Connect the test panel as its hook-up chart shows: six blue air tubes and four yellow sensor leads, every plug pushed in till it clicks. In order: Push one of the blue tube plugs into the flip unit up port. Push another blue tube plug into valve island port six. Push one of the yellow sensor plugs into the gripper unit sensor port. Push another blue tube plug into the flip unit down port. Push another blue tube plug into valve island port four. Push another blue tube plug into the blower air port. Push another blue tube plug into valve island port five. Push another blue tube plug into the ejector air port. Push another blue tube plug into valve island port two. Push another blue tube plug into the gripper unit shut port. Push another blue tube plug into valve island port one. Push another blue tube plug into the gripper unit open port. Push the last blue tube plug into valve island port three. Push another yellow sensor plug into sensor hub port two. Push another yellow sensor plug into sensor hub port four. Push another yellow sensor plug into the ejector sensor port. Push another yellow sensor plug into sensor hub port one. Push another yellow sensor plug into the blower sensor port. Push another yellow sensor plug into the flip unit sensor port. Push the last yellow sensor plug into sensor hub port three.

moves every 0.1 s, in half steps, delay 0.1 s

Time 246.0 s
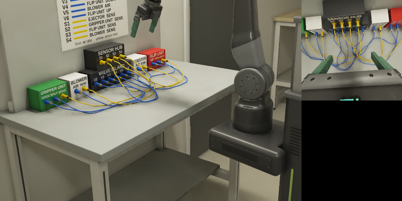C520 R489583681469591526564500577110e573507609

R521486484
R508494493
hold
R500500500
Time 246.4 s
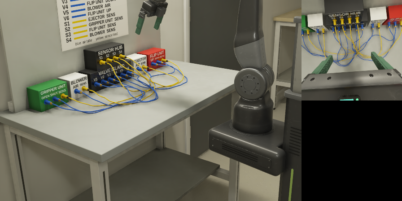C520 R492580678469591526564500577110e579506605

hold
hold
hold
hold
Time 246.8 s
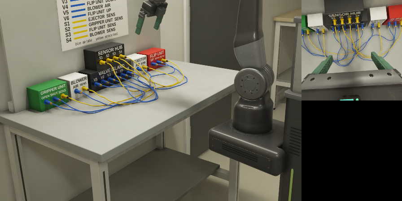C520 R492581678469591526564500577110e579506605

hold
hold
hold
hold
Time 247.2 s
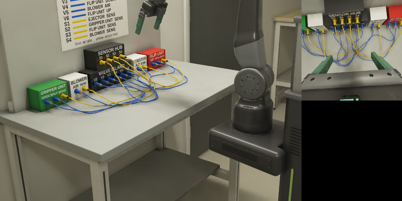C520 R492581678469591526564500577110e579506605

done
